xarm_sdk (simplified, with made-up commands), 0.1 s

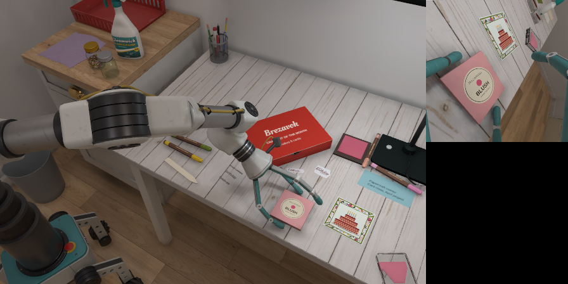R 702 -610 40, 29 -74 -60, -70 -59 40, 133, tips 0 -73 199, 63 36 200, -63 36 199. Base. Camera 252 -911 882, 36 57 -74, 81 -59 -6
arm.set_servo_cartesian([701.7, -609.6, 39.7, 146.5, -43.8, -25.0])
arm.set_gripper_position(646)
arm.move_thumb(0.0, -73.2, 199.1)
arm.move_index(63.0, 36.5, 200.0)
arm.move_middle(-63.1, 35.9, 198.9)
base.move(0.0, 0.0, 0.0)

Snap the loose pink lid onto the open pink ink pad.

arm.set_servo_cartesian([701.1, -608.5, 36.7, 146.4, -43.7, -24.9])
arm.set_gripper_position(579)
arm.move_thumb(0.0, -66.8, 199.6)
arm.move_index(55.2, 31.9, 199.4)
arm.move_middle(-56.8, 32.8, 199.4)
base.move(0.0, -0.1, 0.0)
